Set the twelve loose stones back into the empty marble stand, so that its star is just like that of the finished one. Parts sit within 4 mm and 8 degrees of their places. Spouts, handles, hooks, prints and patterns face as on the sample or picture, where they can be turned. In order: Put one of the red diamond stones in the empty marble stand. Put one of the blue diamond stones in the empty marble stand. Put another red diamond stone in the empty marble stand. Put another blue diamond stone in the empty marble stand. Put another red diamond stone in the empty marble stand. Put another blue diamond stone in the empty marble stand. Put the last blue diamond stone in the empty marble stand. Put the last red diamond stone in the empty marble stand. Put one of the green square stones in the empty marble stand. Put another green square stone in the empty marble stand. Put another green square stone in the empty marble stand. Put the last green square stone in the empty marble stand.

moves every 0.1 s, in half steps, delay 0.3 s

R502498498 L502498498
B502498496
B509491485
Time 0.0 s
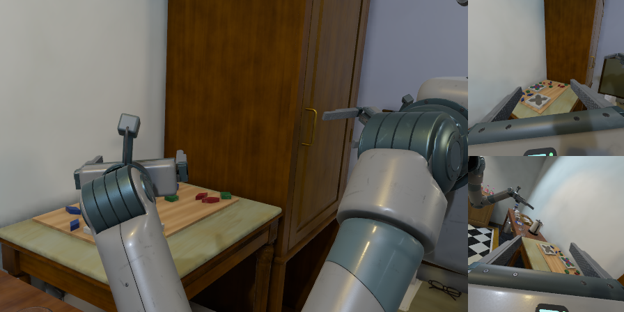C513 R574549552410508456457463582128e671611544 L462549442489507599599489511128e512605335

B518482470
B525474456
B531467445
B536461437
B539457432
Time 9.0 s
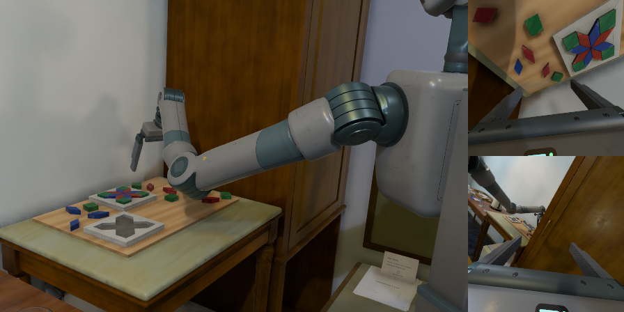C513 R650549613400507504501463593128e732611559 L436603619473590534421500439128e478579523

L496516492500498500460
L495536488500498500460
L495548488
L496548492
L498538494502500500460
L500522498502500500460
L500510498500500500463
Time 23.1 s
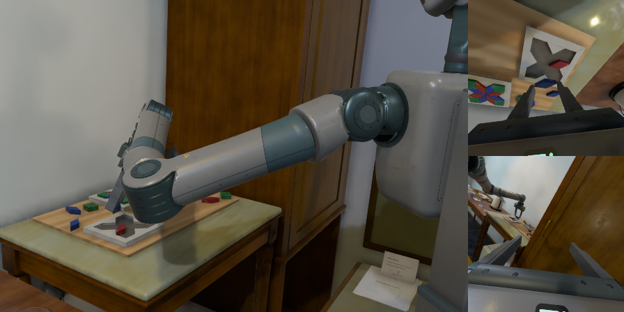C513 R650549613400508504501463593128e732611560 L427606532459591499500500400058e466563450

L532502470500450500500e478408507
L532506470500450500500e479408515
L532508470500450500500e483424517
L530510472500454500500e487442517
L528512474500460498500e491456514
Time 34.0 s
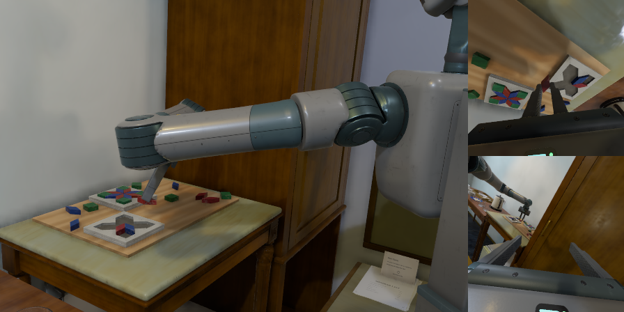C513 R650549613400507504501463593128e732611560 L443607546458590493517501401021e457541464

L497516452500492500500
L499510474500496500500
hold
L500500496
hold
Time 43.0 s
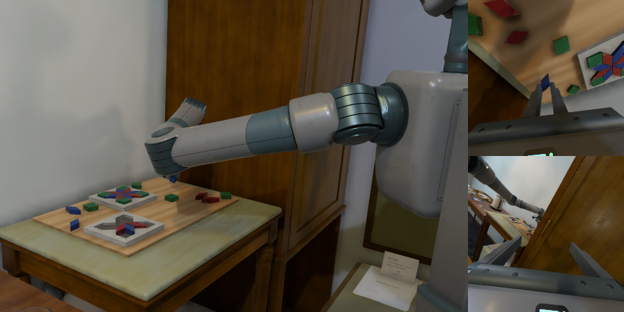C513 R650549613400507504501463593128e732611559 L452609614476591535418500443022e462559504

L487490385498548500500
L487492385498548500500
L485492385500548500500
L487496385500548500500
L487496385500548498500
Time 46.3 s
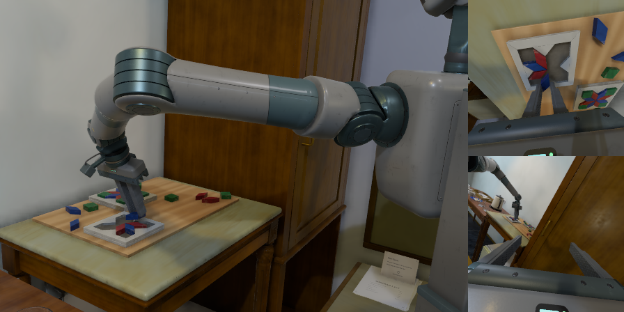C513 R650549613400508504501463593128e732611560 L442612537521591537413500550022e463515443

L504518494
L504516496
L504512498500502500510
L502506500500502502507
hold
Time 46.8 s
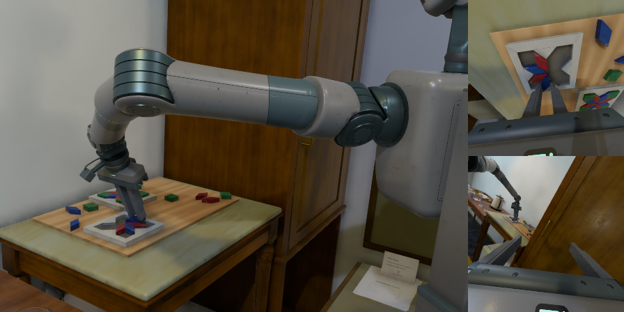C513 R650549613400508504501463593128e732611560 L442615536521591537413500550022e463516443

hold
L502498498500500500500
hold
hold
hold
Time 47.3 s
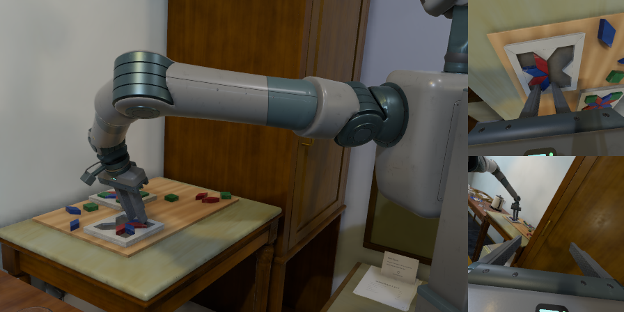C513 R650549613400508504501463593128e732611560 L442617536521591536414500551029e463517444

L502484498
L504472502
L517460523500496500500
L531458550500494500508
L549464581498492500500
L562472604498490500500
L571480618500488500500
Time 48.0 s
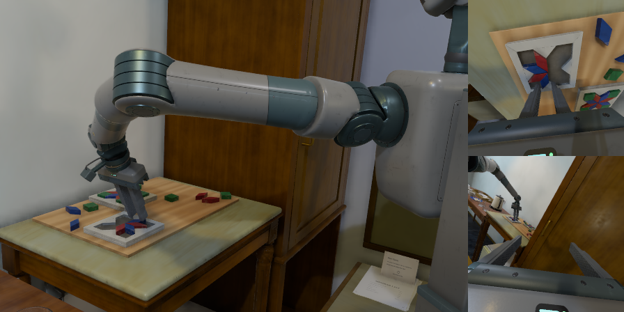C513 R650549612400508504501463593128e732611560 L443613538521591536413500550029e463516444

L573484624500486502500
L575488624500486502500
L575492626502486500500
L575496626502486500500e488596603
L575500626502486500500
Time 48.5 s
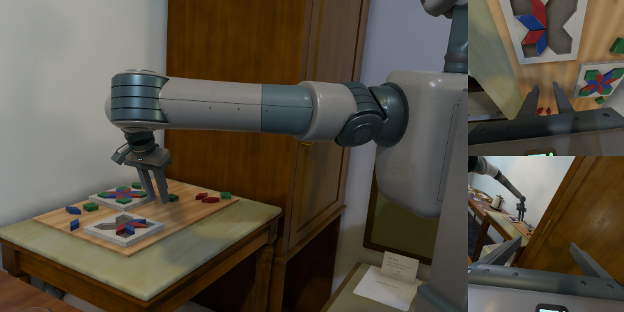C513 R650549613400508504501463593128e732611560 L456608560518591537410500543037e458530455

L575504626500486502500
L575508622500486502500
L568514612500488500500
L559518597500490500500
L544520571500492500500
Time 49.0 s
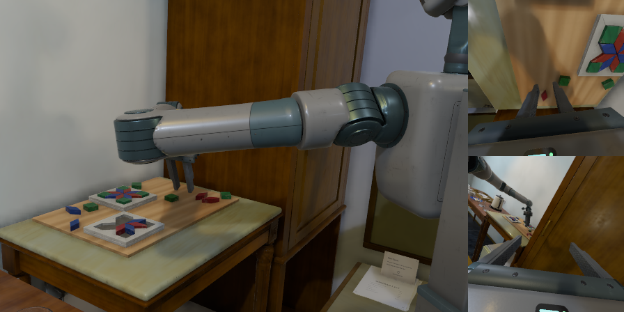C513 R650549613400508504501463593128e732611560 L471609587514591538406500534037e457550478

L529520546
L515514521
hold
hold
hold
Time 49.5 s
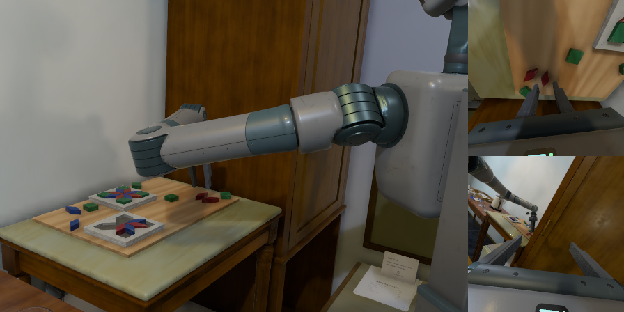C513 R650549613400508504501463593128e732611560 L481613604511592538404500528037e460558494

hold
hold
hold
L500498498
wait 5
L500502498
L500508500
L500518500
L500524500
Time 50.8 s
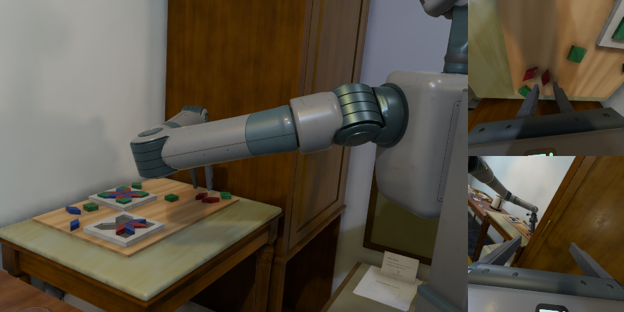C513 R650549613400508504501463593128e732611560 L481613604511592539404500528037e460559494

L500524500
L500518500
hold
hold
hold
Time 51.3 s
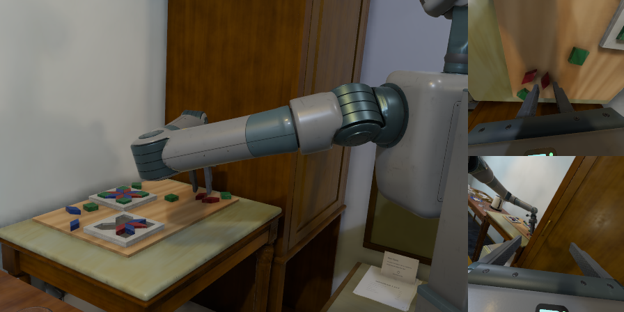C513 R650549613400508504501463593128e732611560 L481618604511592539404500528037e461560494

L502498498500500502463
hold
hold
hold
hold
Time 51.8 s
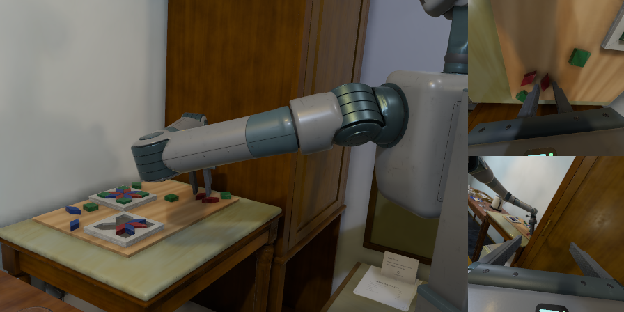C513 R650549613400508504501463593128e732611560 L481619605511592539404500528022e461561494

hold
L500480498
L498464494
L485448477502494500500
L469446452502490500500
L448452423500482500500
L432462400500476498500
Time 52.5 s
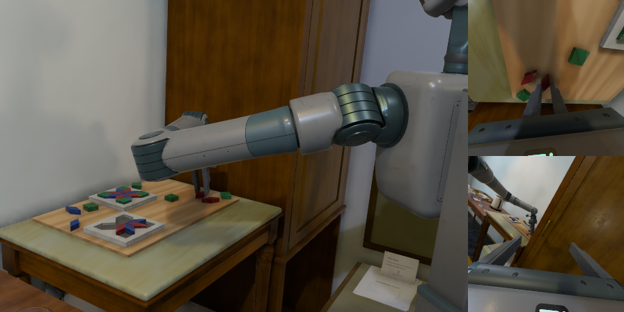C513 R650549613400508504501463593128e732611560 L481616604510592539404499527022e460559493

L420472385500474498500
L417480379500472500500
L415486377500472500500
L415490377498472500500
L415494375498472500500
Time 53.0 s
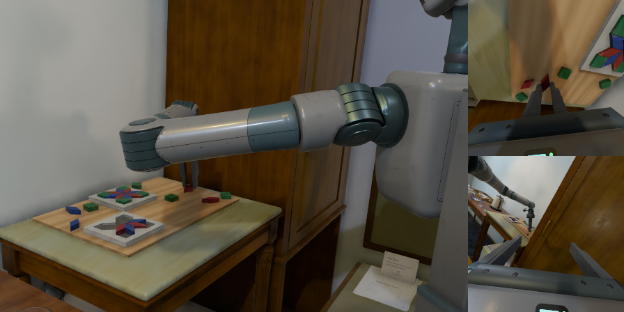C513 R650549613400507504501463593128e732611560 L468608587505591540401500513022e457546472

L415498375498472500500
L415502375500470500500
L417506377500470502500
L422510387500474502500
L433514402498478502500
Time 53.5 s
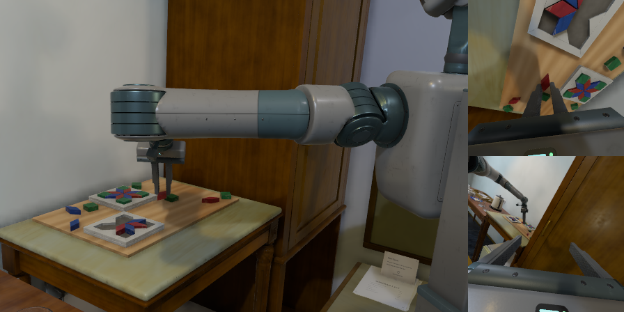C513 R650549613400507504501463593128e732611560 L450607561497591540400500493022e460523450

L452520427498484500500
L469520452498488500500
L484514473
hold
hold
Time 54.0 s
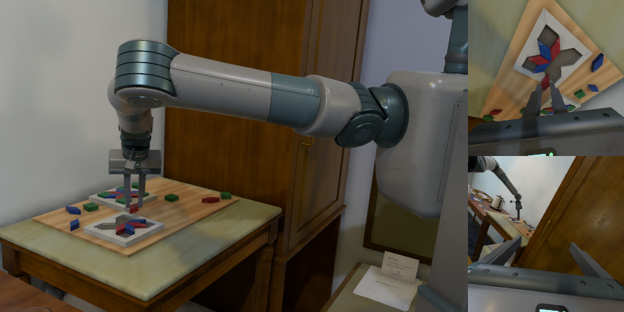C513 R650549613400508504501463593128e732611560 L436610541490592539403499476022e465511441

hold
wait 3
L504498500502500500500
hold
hold
hold
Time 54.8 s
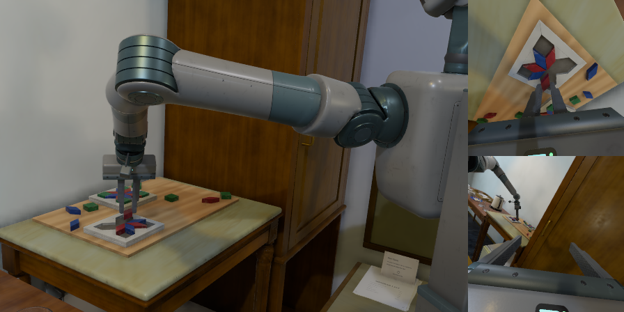C513 R650549613400508504501463593128e732611560 L434611539489592538403499474022e465510441

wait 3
L502498500
L502502500
L504508500
L506516498
L504518496
L504518496
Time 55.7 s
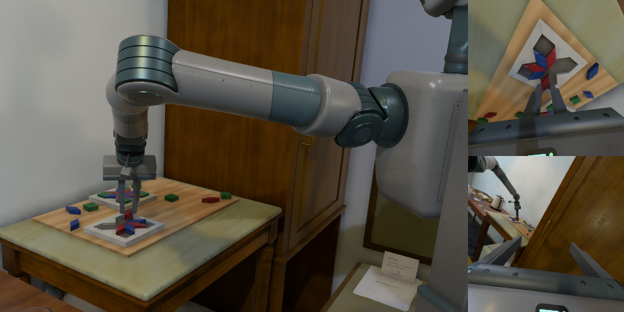C513 R650549613400508504501463593128e732611560 L434612539489591539403500474022e465510441

L502514498
L504512500498500502510
L502506500498500502507
hold
L502498498500500500500
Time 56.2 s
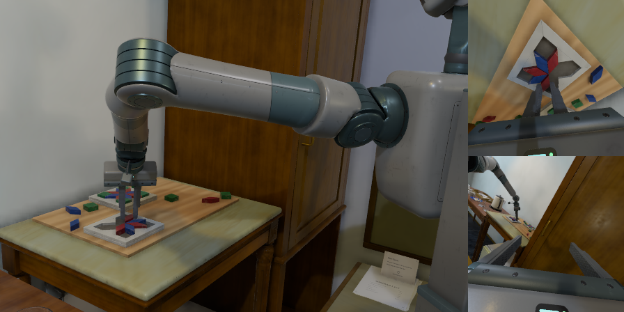C513 R650549613400508504501463593128e732611560 L435616539489592539403499474026e464512442

hold
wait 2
L502486498
L498472498
L482458495502498500500e507492484
L459452490502496500508
